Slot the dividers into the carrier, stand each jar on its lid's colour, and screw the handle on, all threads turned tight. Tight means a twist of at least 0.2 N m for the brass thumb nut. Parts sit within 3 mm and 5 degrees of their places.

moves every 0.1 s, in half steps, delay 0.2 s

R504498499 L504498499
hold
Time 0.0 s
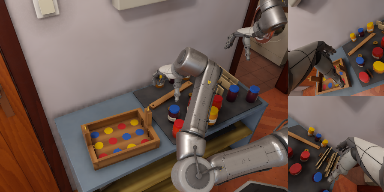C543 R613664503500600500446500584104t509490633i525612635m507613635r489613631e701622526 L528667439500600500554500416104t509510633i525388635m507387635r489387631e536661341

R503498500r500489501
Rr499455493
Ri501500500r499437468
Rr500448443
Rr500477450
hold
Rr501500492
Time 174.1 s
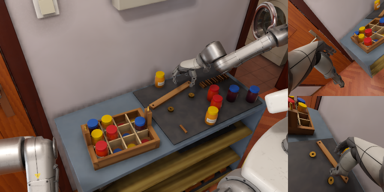C543 R553702492499600500409499542059t512513634i525588635m507588635r489543572e660621478 L421671355500600500534500406104t509510633i525388635m507387635r489387631e465667267

R610510514e583498460
R607510511
R600508506
R584510503
R561510501
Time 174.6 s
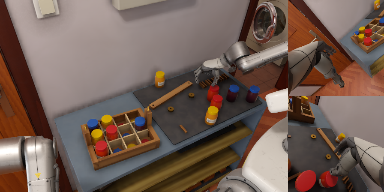C543 R584705497499600500409499542059t512513634i525588635m507588635r489543572e686622467 L421671355500600500534500406104t509510633i525388635m507387635r489387631e465667267

R532506501
hold
hold
hold
R503498499
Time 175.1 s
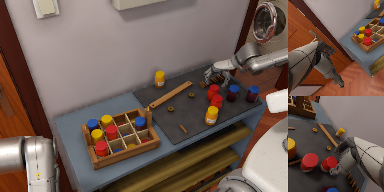C543 R595707497499600500409499542059t512513634i525588635m507588635r489543572e696624460 L421671356500600500534500406104t509510633i525388635m507387635r489387631e465667267

hold
R503502499
R502508501
R502518501
R503528499
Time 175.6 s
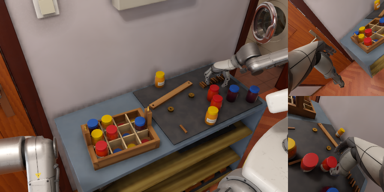C543 R595707497500600500409500542059t512513634i525588635m507588635r489543572e696624460 L421671356500600500534500406104t509510633i525388635m507387635r489387631e465667267

R504528499
R503520499
R502510501
hold
R501500498
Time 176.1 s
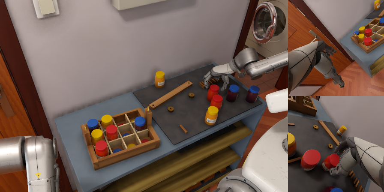C543 R595713497500600500409500542059t512513634i525588635m507588635r489543572e695625462 L421671356500600500534500406104t509510633i525388635m507387635r489387631e465667267

hold
hold
Rt501504500i501497500m500496500
Rt501507500i501493500m500493500
Rt502510500i500490500m500490500
Rt502511500i500489500
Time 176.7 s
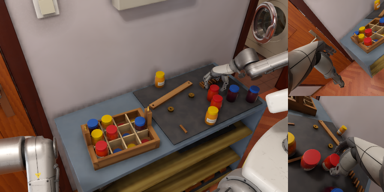C543 R595714497500600500409500542058t513514634i525588635m507587635r489543572e695625462 L421671356500600500534500406104t509510633i525388635m507387635r489387631e465667267

Rt501504500i500495500m500495500
Rt500505500m500496499
Rt502521495i498491498m500489496r500500497
Rt504537488i498483495m500482493
R503498499t504541485i498480494m499480492r500500497
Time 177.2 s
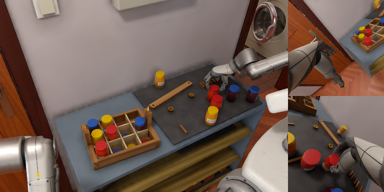C543 R595714497500600500409500542042t514521634i526579636m507579636r489543571e695625462 L421671356500600500534500406104t509510633i525388635m507387635r489387631e465667267

R503496499t504541485i498478494m499478492r500500497
R496488499t504541485r500500497
R486476497t504540485r500500497
R466466494500502500500t504538486i497480495m500480493r500501497
R439462491t503535489i497482496m500482494r500501497
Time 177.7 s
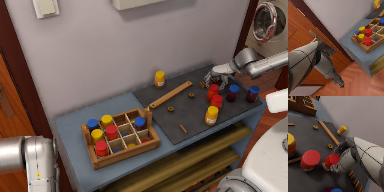C543 R595712497500600500409500542039t514523634i527577635m506578635r489543566e695625462 L421671356500600500534500406104t509510633i525388635m507387635r489387631e465667267

R416466487501504498500t503532490i497483496m499483494r500501497
R404474484t503529491i497485496m499484495r500501497e415486546
R399480480502504501500t502527492i498486496m499485495e410486544
R398482476501504503500t502525494i498487497m500486496r500501499
R401486473499504502500t502526493r500502499
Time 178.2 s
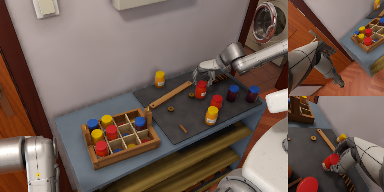C543 R574705495501600500410501544039t514523634i526578635m506578635r489545561e682622470 L421671356500600500534500406104t509510633i525388635m507387635r489387631e465667267

R400488470500504500500t503529492i498485497m500484495
R400488470502504501500t503530491e397496527
R402488467501504503500t503533490i498483496m500483494e398494518
R403486463501504503500t503533490
R404486461502504501500t503533490m499483494
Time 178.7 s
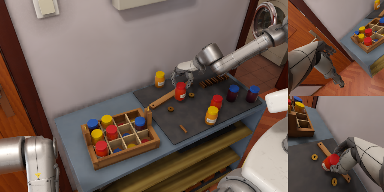C543 R547702487501600500412501548039t514522634i526578636m507578636r489547560e656620479 L421671356500600500534500406104t509510633i525388635m507387635r489387631e465667267

R407486458500504500500t503532490
R407488456499504502500t503531491i498484496e398498495
R408488454501504503500t503531491m500484495e398496489
R410488450501504503500t503531491e398498482
R413488447501504503500t503531491e402500477
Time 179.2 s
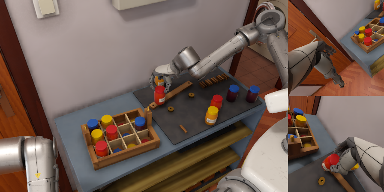C543 R520699476501600500414501551039t514522634i526577636m506578635r489547560e628619480 L421671355500600500534500406104t509510633i525388635m507387635r489387631e465667267

R413486445502504501500t503530491i497485496
R414486443500504500500t503530491
R415488440499504502500t503530491
R418492438501504503500t503530491e409506457
R422496440t503531491e411506451
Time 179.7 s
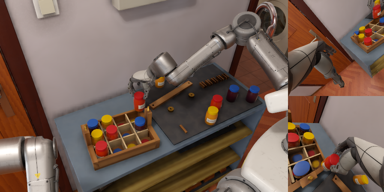C543 R495696462501600500416501555039t514522634i526577635m507578636r489547560e602618473 L421671355500600500534500406104t509510633i525388635m507387635r489387631e465667267

R434504446501502503500t503531491e425512456
R455514460t503531491
R476514479499502502500t503531491
R493506491t503531491
Rt503531491
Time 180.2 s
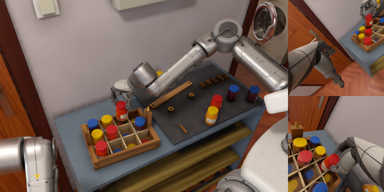C543 R477698448500600500418500557039t514522634i526577635m507578636r489547560e582620462 L420671355500600500534500406104t509510633i525388635m507387635r489387631e465667267

Rt503531491
Rt503531491
R504502501t502526493i498487497m499486496
R504512501t502523494i499488497m499488496
R504520501t502521496i499490498m500489497
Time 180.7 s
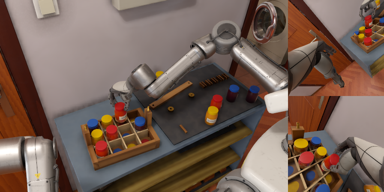C543 R477699447500600500418500557039t514522634i526578635m507578636r489547560e580622462 L421671355500600500534500406104t509510633i525388635m507387635r489387631e465667267

R504526501t502519496m500490497
R504532499t502518496i498491498
R503542499t502518496i498492498m500491497
R503540499t502517497e486526497
R502530501t501516497m500492498e489518496
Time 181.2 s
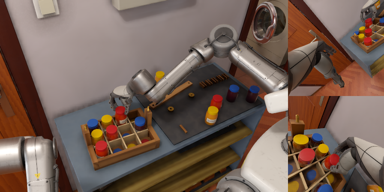C543 R477706448500600500418500557040t514522634i526578635m507578636r489547560e579626463 L421671355500600500534500406104t509510633i525388635m507387635r489387631e465667267

R504518499t501516497e491514497
R504510499t501516497i499493499e494516500
Rt501516497
R504502501t501516497
Rt501516497
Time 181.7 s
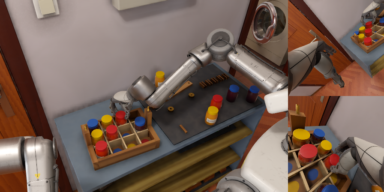C543 R477713448500600500418500557040t514521634i525578635m507578636r489547560e578631463 L421671355500600500534500406104t509510633i525388635m507387635r489387631e465667267

Rt501516497
Rt501515497
Rt498488499i499506500m500504500
hold
Rt498488500i498507501
Rt499494500i500506500m500504500
Rt500501501i501505500m500504500
Rt501504501m500504500
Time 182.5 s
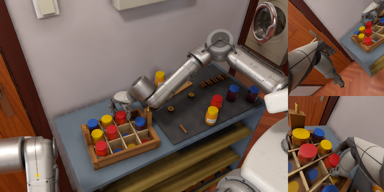C543 R477713448500600500418500557056t512510633i524584636m507582636r489547560e578631463 L420671356500600500534500406104t509510633i525388635m507387635r489387631e465667267

Rm500504500
hold
hold
hold
R503472499r500496511
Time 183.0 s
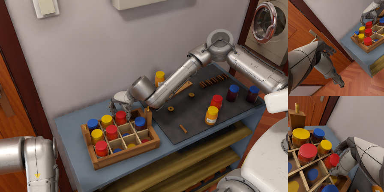C543 R477713448500600500418500557059t512512634i525588636m507587636r489547560e578631463 L421671355500600500534500406104t509510633i525388635m507387635r489387631e465667267

R506446500
R525428513r500498509
R547426528500498500500e547448517
R572442543e568452529
R589466553500496500500e582470538
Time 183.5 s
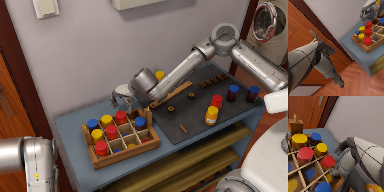C543 R479704449500600500418500557059t512513635i525588636m507588636r489543571e581625464 L420671355500600500534500406104t509510633i525388635m507387635r489387631e465667267

R597488556e591484541
R599500555501496498500
R601506551
R601506549499496497500
R601508549498496499500e597504525
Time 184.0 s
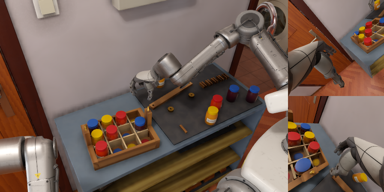C543 R503696464499600501416499554059t512513635i525588636m507588636r489543571e605617474 L421671356500600500534500406104t509510633i525388635m507387635r489387631e465667267

R604510548498496499500e600502517
R605508544e602502511
R604508542501496498500e602504505
R605508540501496498500e601506498
R605508538e603506492
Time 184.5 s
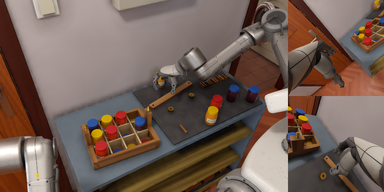C543 R530698476499600500414499552059t512513635i525588636m507588636r489543571e633618480 L421671355500600500534500406104t509510633i525388635m507387635r489387631e465667267

R606506536498496499500e601506485
R605508532e601504479
R606510530500496500500e599506472
R608508531501496498500
R608506526
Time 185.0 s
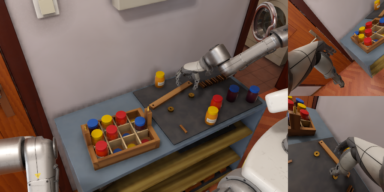C543 R558701486499600500413499549059t512513635i525588636m507588636r489543571e663620477 L421671355500600500534500406104t509510633i525388635m507387635r489387631e465667267

R608506524498498499500
R609508522500496500500
R610508520501496498500
R608508518499496497500
R609508516498496499500
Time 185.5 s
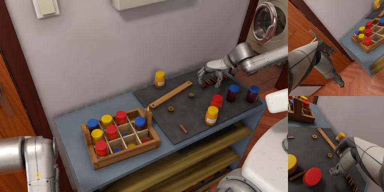C543 R585703492499600500411499546059t512513635i525588636m507588636r489543571e690622465 L421671355500600500534500406104t509510633i525388635m507387635r489387631e465667267

R606508513
R602508511501498498500
R584510509501496498500
R560508505e529514466
R531504503
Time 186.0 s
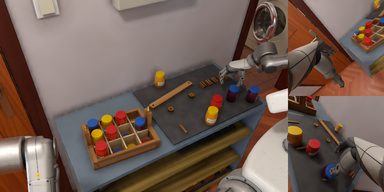C543 R616705497499600500410499543059t512513635i525588636m507588636r489543571e710626447 L421671355500600500534500406104t509510633i525388635m507387635r489387631e465667267

R511500500
hold
hold
hold
hold
R500500500
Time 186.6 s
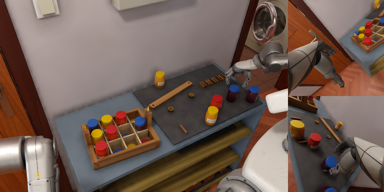C543 R621707497500600500409500542059t512513635i525588636m507588636r489543571e715628442 L421671356500600500534500406104t509510633i525388635m507387635r489387631e465667267

hold
hold
R501498498
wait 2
R501504498
R501512498
R503524499
